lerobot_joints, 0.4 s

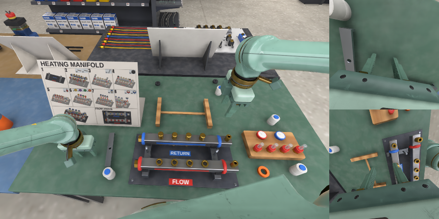R joints 94 68 -101 123 114 -97 10, 371 -302 221, 1 0 -100, -97 26 -1, 48. L joints 69 44 -105 95 88 -72 67, 409 243 18, 0 0 -100, 20 98 0, 45. Torso joints 449. Base. Camera 106 -17 629, 59 -14 -79, -23 -97 0
{"right_j1.pos": 93.5, "right_j2.pos": 67.7, "right_j3.pos": -101.0, "right_j4.pos": 122.5, "right_j5.pos": 113.6, "right_j6.pos": -96.7, "right_j7.pos": 9.7, "right_grip.pos": 44, "left_j1.pos": 68.9, "left_j2.pos": 44.3, "left_j3.pos": -104.8, "left_j4.pos": 94.8, "left_j5.pos": 87.5, "left_j6.pos": -72.2, "left_j7.pos": 67.3, "left_grip.pos": 41, "t1.pos": 449.5, "forward.pos": 0.0, "left.pos": 0.0, "turn_left.pos": 0.0}

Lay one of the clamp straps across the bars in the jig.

{"right_j1.pos": 93.5, "right_j2.pos": 67.7, "right_j3.pos": -101.0, "right_j4.pos": 122.5, "right_j5.pos": 113.6, "right_j6.pos": -96.7, "right_j7.pos": 9.7, "right_grip.pos": 44, "left_j1.pos": 71.2, "left_j2.pos": 45.9, "left_j3.pos": -104.5, "left_j4.pos": 98.1, "left_j5.pos": 89.5, "left_j6.pos": -74.8, "left_j7.pos": 68.9, "left_grip.pos": 41, "t1.pos": 449.5, "forward.pos": 0.0, "left.pos": 0.0, "turn_left.pos": 0.0}
